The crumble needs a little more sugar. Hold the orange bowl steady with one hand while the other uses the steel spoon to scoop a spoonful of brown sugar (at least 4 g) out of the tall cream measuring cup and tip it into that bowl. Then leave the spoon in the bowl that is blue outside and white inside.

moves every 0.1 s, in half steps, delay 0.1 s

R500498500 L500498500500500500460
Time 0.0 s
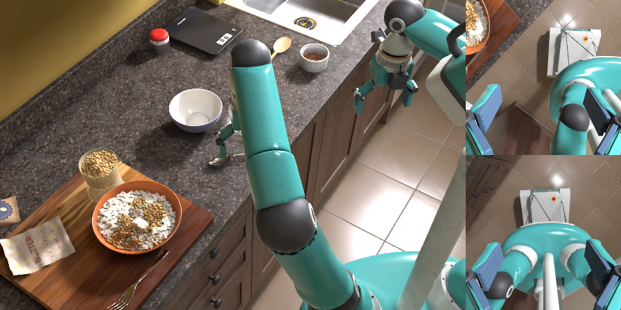C549 R579711473500600500598500519096e634678434 L507711442500600500598500519096e520678376

L493500497500498500460
L484506493502496498460
L467516486505490493460
L447526479506484491460
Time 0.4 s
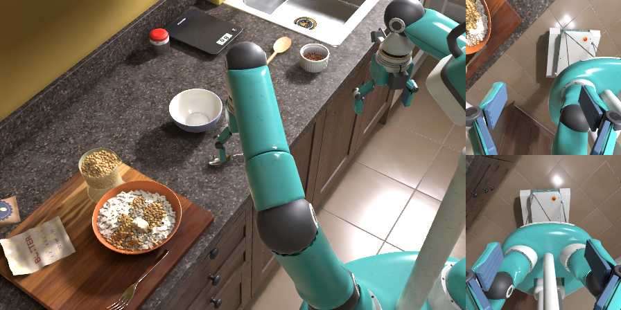C549 R579711473500600500598500519096e634678434 L505712441501600501598498521081e520678376

L428536475508480488460
L418542473510476488500
L411544470512474488500
L408544466512472486500
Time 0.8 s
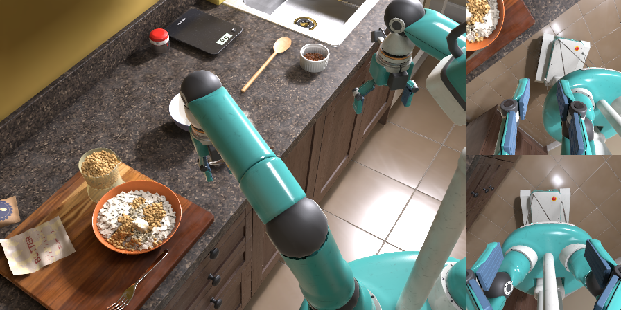C549 R579711473500600500598500519096e634678434 L489721436510599508593487536034e524677374

L406546467512472486500
L407548469510474486500
L409546470510474488500
L409546470510472488500
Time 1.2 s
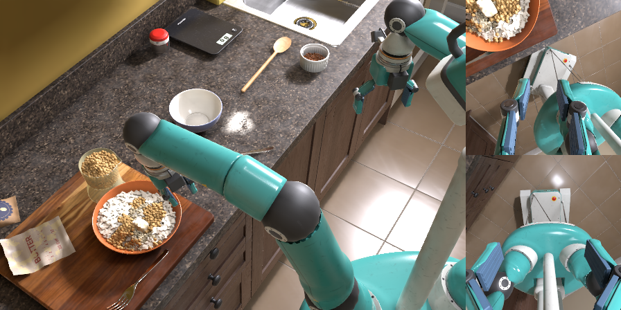C549 R579711473500600500598500519096e634678434 L470731429519596519582473551034e522677381

L407548469510472486500
L407548469510474486500
L407548469510474486500
L407548471512474486500
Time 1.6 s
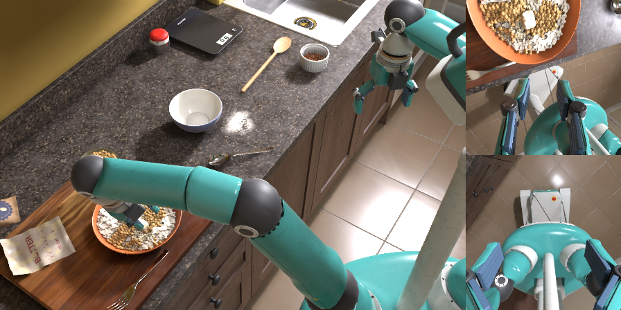C549 R578711473500600500598500519096e634678434 L450741422524592531566461564034e508683386

L409548472512474486500
L411548472510474486500
L427550481508476488500
L448554494506482491500
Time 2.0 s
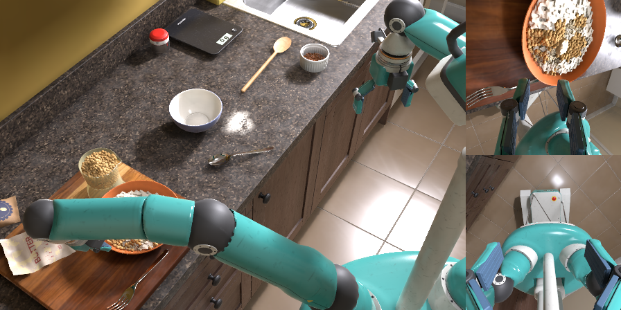C549 R578711473500600500598500519096e634678434 L431752416527586543549450571034e489696387

L473552507505488495500
L493548518504494497500
L504538520
L507526515
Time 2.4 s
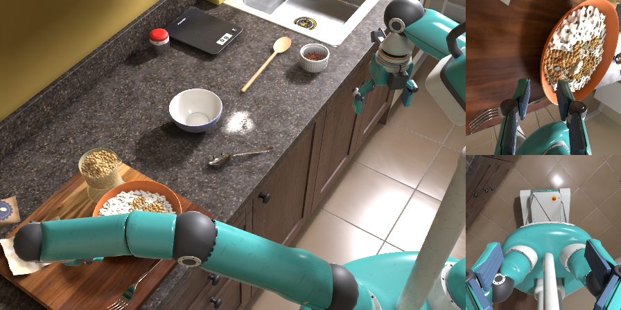C549 R578711473500600500598500519096e634678434 L426763418527584548541445573034e481705386

L503512507
L502502502
hold
hold
hold
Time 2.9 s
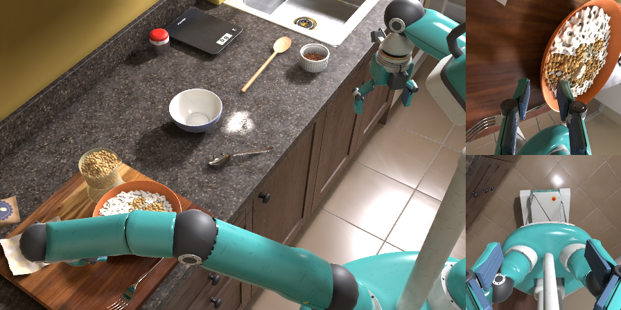C549 R579711473500600500598500519096e634678434 L427766419527584548541445573034e482705387

hold
hold
L500496498
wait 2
L500498500
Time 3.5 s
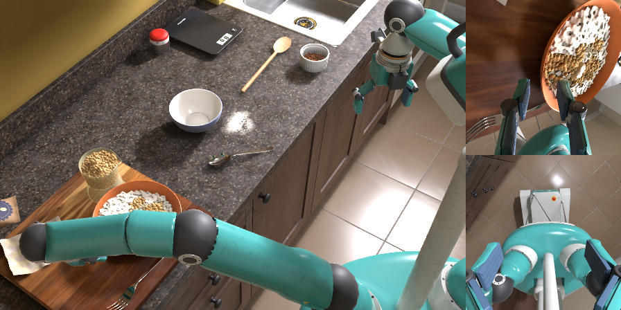C549 R578711473500600500598500519096e634678434 L427766419527584548541445573034e482705387

L503502504
L503508506
L506516509
L508522513
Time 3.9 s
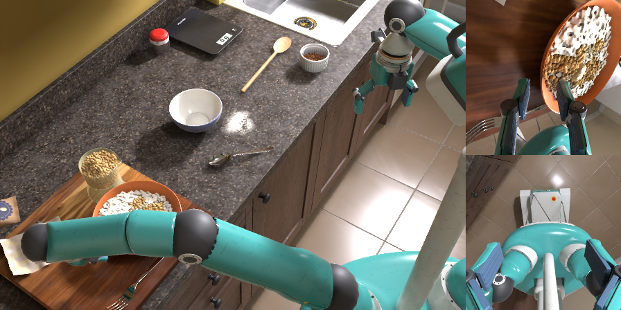C549 R579711473500600500598500519096e634678434 L427767420527584548541445573034e482704387

L509524515
L509522515
L506518511
L503512507
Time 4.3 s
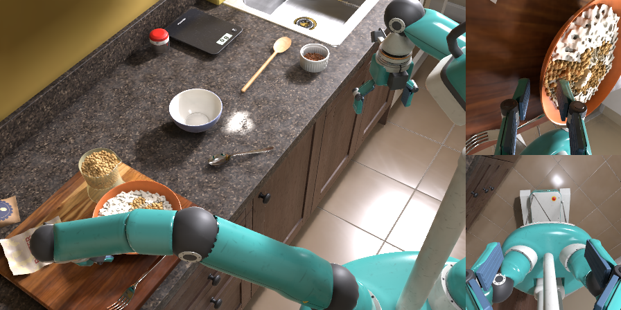C549 R579711473500600500598500519096e634678434 L429773423527584548541445573034e482704388

L503504504
hold
hold
L500498498500498500466
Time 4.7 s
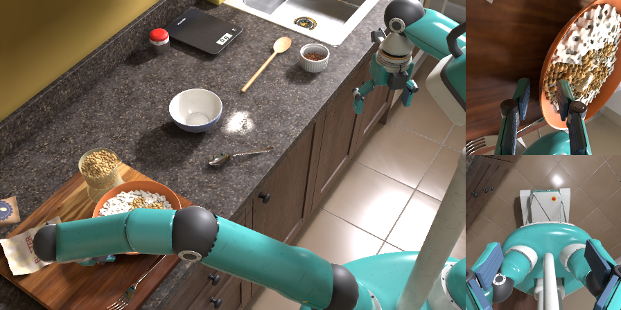C549 R579711473500600500598500519096e634678434 L429774424527584548541445573034e482704388

hold
L500498500500500500500
hold
hold
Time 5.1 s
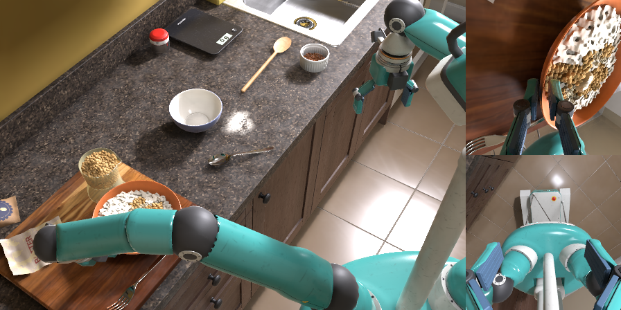C549 R579711473500600500598500519096e634678434 L429774424527584548541445573006e482704388

L502498500
hold
hold
hold
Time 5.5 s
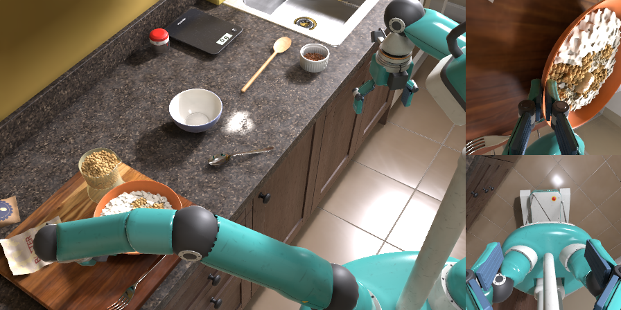C549 R578711473500600500598500519096e634678434 L429774424527584547541446574003e482704388

hold
hold
hold
hold
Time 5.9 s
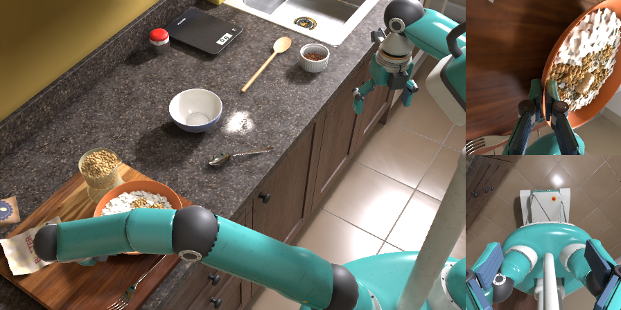C549 R578711473500600500598500519096e634678434 L429774424527584547541446574003e482704388

hold
hold
hold
L502494498
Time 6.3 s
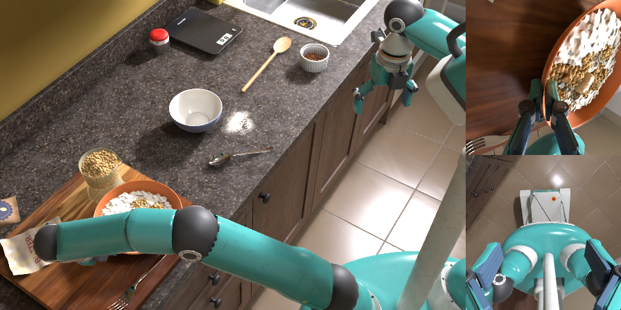C549 R578711473500600500598500519096e634678434 L429774424527584547541446574003e482704388

L503488495
L506480491
L512474490
L522472496
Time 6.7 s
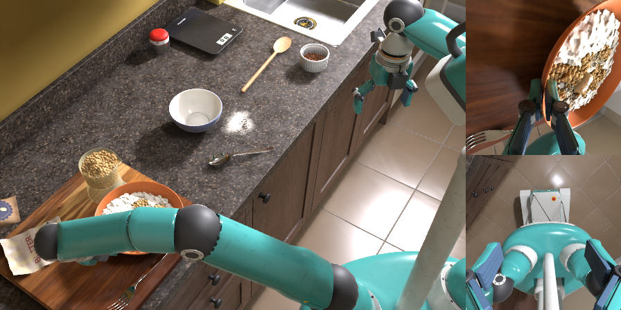C549 R578711473500600500598500519096e634678434 L430772423526585547541447574004e483703388

L533468502
L545472514504500497500
L556478526
L567486540
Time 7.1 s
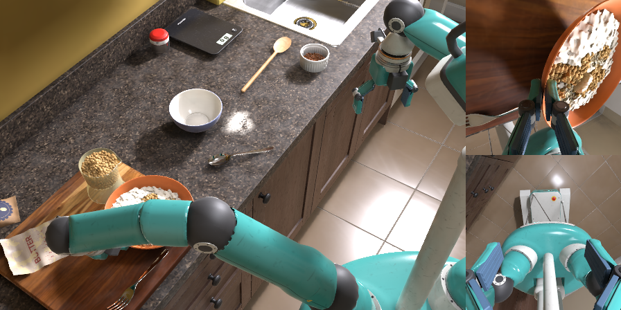C549 R578711473500600500598500519096e634678434 L440767426526584547541446574004e492694388

L574492549
L580494556
L578494558
L575494561
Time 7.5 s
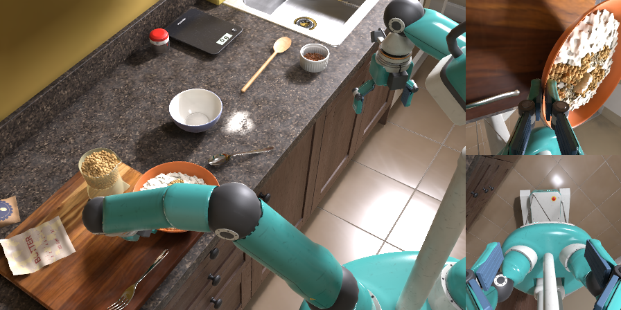C549 R578711473500600500598500519096e634678434 L454767436526585547541447574004e499688388

L571494564
L568494569
L564494571
L561494574
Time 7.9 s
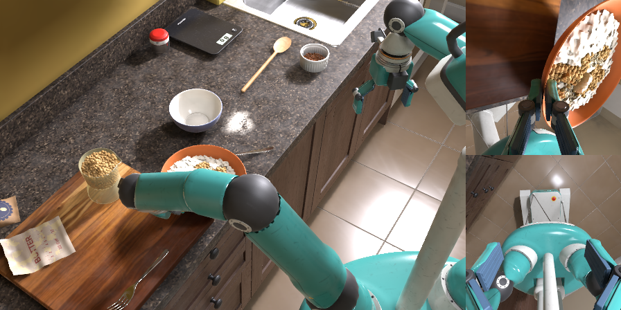C549 R578711473500600500598500519096e634678434 L469767450526585547541447574004e507683389

L559494576
L558494579
L560494578
L558494579
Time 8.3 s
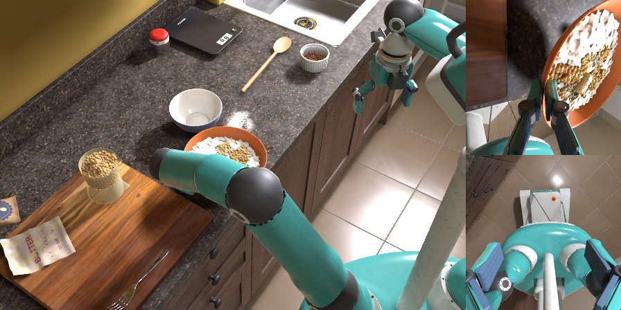C549 R578711473500600500598500519096e634678434 L483767469526585547541447574004e509682394

L558494579
L558494579
L556494581
L552492584
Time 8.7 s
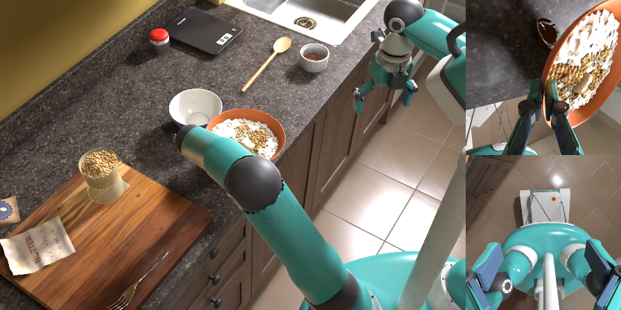C549 R578711473500600500598500519096e634678434 L494767483526585546541447574004e508683399

L549492584
L545494587
L541494590
L537494591
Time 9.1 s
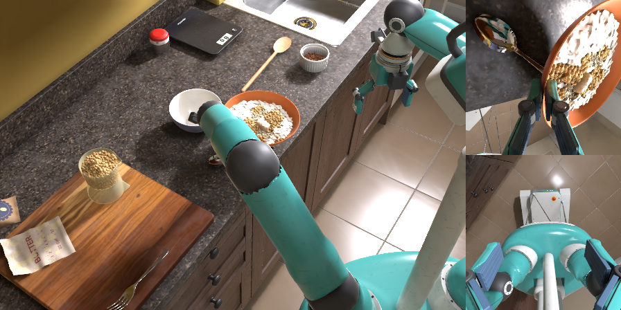C549 R578711473500600500598500519096e634678434 L504767502526585546541447574004e508686410

L536494591
L535496589
L532498585
L528504572
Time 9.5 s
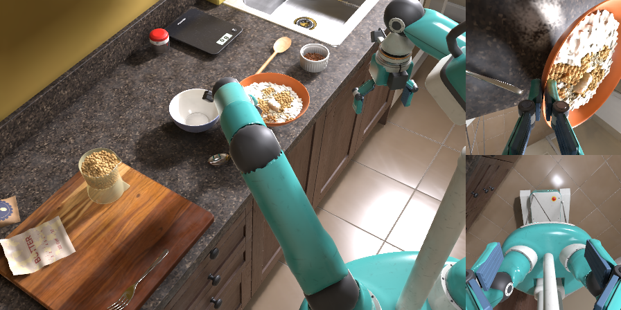C549 R578711473500600500598500519096e634678434 L512767521527585546541447574004e510692425

L523514559
L514524540
L508530523
L502530510
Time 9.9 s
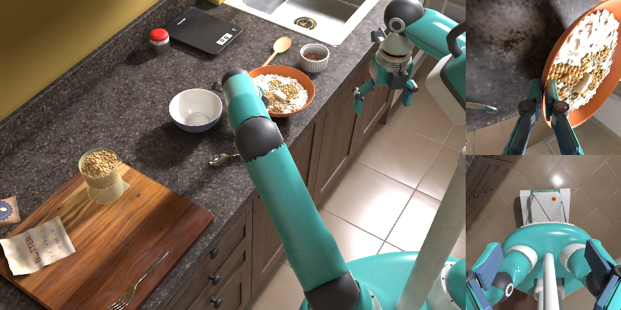C549 R578711473500600500598500519096e634678434 L516772532527584547541446574004e512698437

L500528502
L500520498
L500514498
L500506498
